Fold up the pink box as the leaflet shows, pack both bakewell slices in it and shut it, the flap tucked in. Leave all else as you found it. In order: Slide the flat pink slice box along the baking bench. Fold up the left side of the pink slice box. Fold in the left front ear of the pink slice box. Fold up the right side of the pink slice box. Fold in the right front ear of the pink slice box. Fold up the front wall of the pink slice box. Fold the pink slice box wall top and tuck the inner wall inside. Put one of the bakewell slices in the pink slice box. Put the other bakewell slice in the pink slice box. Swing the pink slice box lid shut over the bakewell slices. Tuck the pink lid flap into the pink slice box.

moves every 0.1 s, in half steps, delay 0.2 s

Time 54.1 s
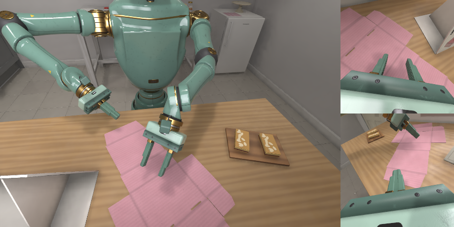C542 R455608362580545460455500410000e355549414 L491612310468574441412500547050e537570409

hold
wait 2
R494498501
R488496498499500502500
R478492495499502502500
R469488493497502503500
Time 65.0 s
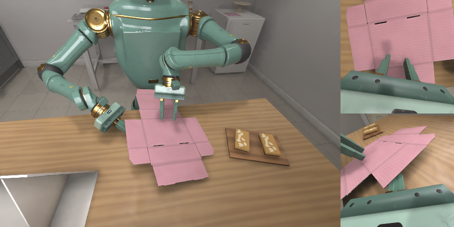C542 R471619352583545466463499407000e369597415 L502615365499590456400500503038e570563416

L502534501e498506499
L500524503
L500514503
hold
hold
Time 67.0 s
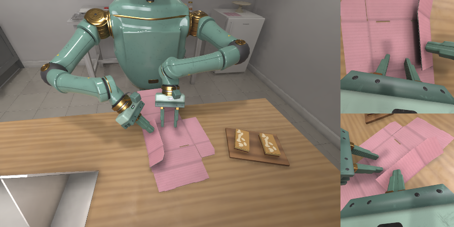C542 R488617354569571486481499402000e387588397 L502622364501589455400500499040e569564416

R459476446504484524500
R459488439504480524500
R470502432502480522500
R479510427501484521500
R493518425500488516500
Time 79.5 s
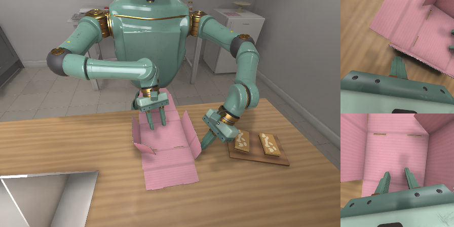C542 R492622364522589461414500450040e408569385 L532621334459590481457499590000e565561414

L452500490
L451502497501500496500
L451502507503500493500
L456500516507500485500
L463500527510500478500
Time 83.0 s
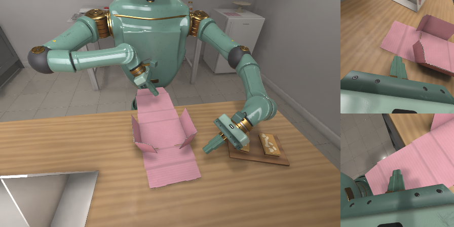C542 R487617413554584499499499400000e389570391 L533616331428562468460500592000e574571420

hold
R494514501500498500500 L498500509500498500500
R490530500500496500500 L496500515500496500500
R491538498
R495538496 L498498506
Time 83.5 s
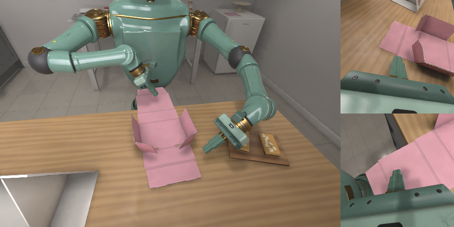C542 R486620413554584500501500400000e387572391 L532616332428562467459500591000e577572421

R499538494
R501536493 L496500499499500502500
R501522496 L479504491499500504500
L458508482497500507500
R498500499 L446510477495500509500
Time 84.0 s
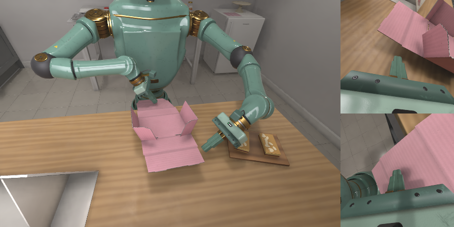C542 R486629412554584500501500400000e386577393 L531616332428561467458500591000e576572421

L445510476495500509500
L446510475497500507500
R500496503 L450510476497500507500
R499480507 L468506485
R498462509500500500514 L490502497499498502500
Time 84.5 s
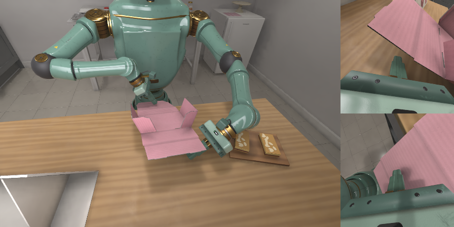C542 R486629412554584500501500400000e386577393 L516619325423554466459499591000e562576415

R496450505500504500508
R492448494500510500516
R483460476500522500500
R478476464500532503514
R474486459500538503500
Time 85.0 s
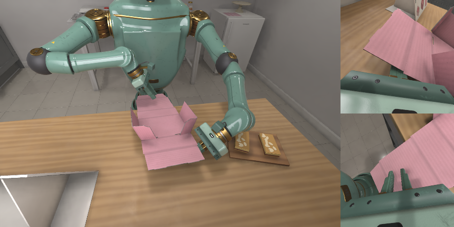C542 R484618410554584496493500400019e384571393 L515620325423553465458500591000e561577415

R474488456500540503514e483484505
R473488457500538503500
R473488457500538503514
R473488457500538503500
R473488457500538503510
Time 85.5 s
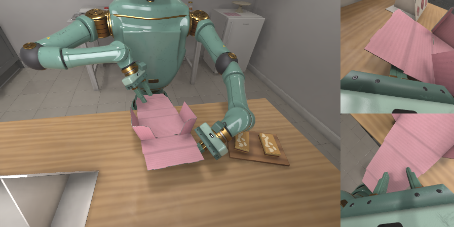C542 R477615399547585479459500409061e380568394 L515620325423553465458500591000e561577415

R474488462500538503500
R476490463500538503508
R481494467500538500500
R484496469500538500507
R484496472500538500500
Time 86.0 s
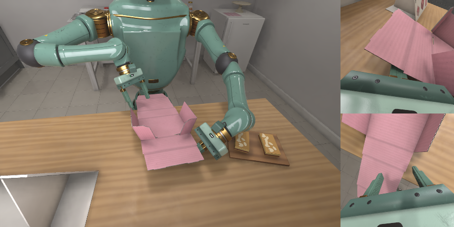C542 R471612388536586465430500428079e379566394 L515620325423553465458500591000e561577415

R486496473499538502507
R486496473499538502500
R486496473500538500505e519484489
R485496468500538500500e520472488
R490496458500536500500e520464488
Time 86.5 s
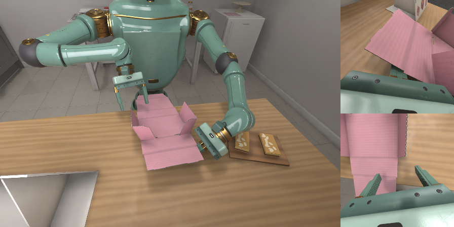C542 R467612380522587455410500457098e384564392 L515620325423553465458500591000e561577415

R504498434500524500500e522478489
R514502412500512500500 L499498502
R520514411
R518520427499500502503
R511528458
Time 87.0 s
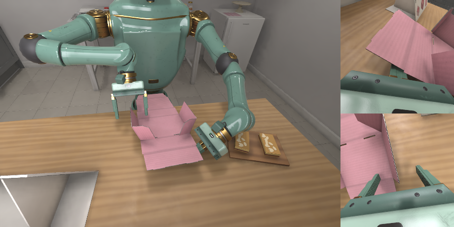C542 R468613362512587452403500475098e389560389 L515620324423553465458500591000e561577415

R503536484
R501538498498498499500
R500534500
R500524500
R499518502
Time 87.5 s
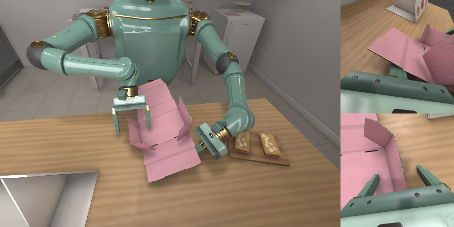C542 R470621356513586451403500475101e391566389 L515620325423553465458500591000e561577415

hold
hold
hold
R500510503499500507500e515488494 L497480503503504497514
R499512502498500512500e519486492 L495464506508506493516
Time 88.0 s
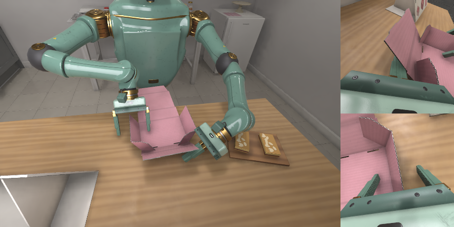C542 R470622355514586451403501475101e391567389 L515620325423553465458500591000e561577415

R499512502e518490494 L495458509515502494500
R499512502501498508500 L500462510519494495514
L504466508522488495500
R500512503501500506475 L505472507524486496508
R509514505 L505484507524482499500
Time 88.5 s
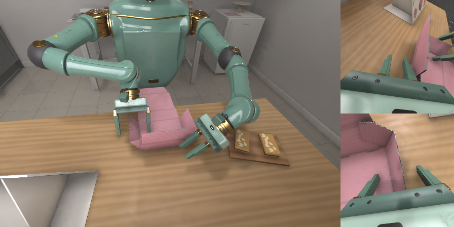C542 R470622355511586450403497475101e393564388 L515610327426561471456489589030e564569414

R519514508502500504460e530496491 L508494506524476502508
R525512507502498507477e534488489 L509498508523474503500
R526512506501498506473e537486489 L508498509523476503508
R529512508e539490490 L508500509523476500500
R523512506e532490492 L509500508523476500509
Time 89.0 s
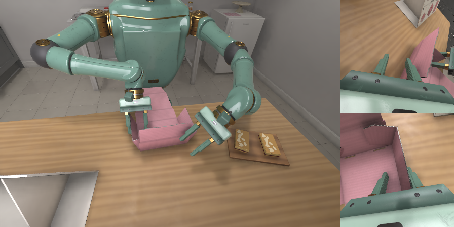C542 R475622357510586450403497474037e397563387 L516608328431566470441473576054e568566416

R516512505 L507498508523476500500e513478506
R509512505 L509500508522474502508
R503512503503500503500 L509500508522476502500
L508500506522478502500
L506500505514486501500
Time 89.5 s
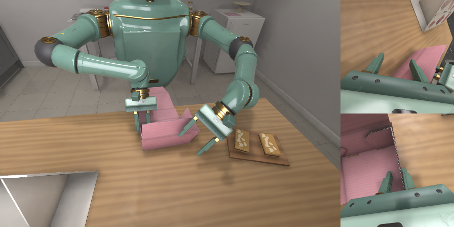C542 R478622358510586450403496475028e402560385 L519608331437571469425457551070e572561417

L503498503506494499500
L503498500
L501500498500500500500
hold
hold
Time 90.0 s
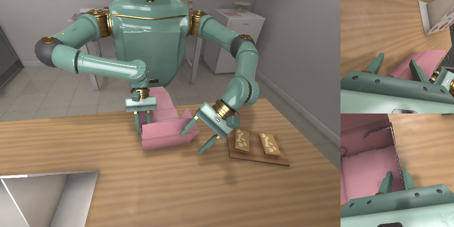C542 R479622358510586450403496475028e402560385 L520608331440573469422454543070e573560418

hold
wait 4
L505502509507488501507
L508502522517474501514
L510502526520468501500
L509502527521468499507
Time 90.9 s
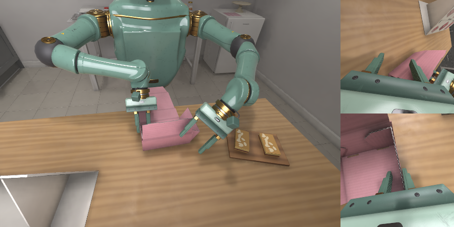C542 R479622358510586450403496475028e402560385 L520608333441574468420452536084e576559419

L509500527521470499500
L509500527520470501503
L503502528519470502500
L496500530517470504493
L483500530512478504500
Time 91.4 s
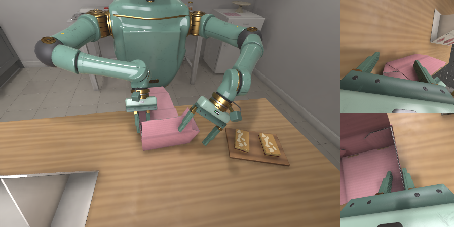C542 R479622358510586450403496474028e402560385 L522608340450580466415448503094e581553423

L472500526503490505493
L465500515492510507500
L465502508486524504500
L474506507485532496500
L484508507486534489497
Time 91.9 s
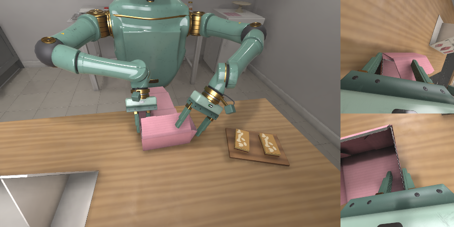C542 R479622358510586450403496474028e402560385 L516607345449578464417444495080e583552425

L492508507490532484500
L492510507495530481500
L492512507498528478500
L492512504502526478500
L493510502501518486500
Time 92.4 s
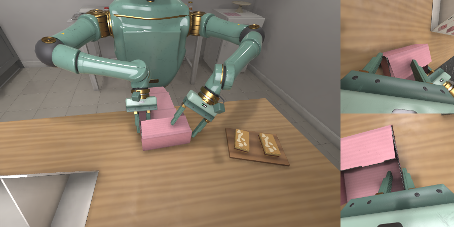C542 R479622358510586450403496475028e402560385 L514609347451582471413456522078e580551422

L492508501501510493497
hold
hold
hold
hold
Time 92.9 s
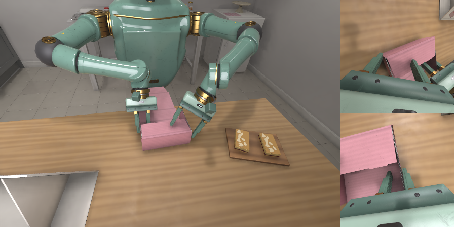C542 R479622358510586450403496475028e402560385 L514610348458587476411465530076e577549420

L494512501506504489495
L496520499512506476488
L496524499517506470500
L494526501517506470487
L500528500517508470500
L499528502515514471475
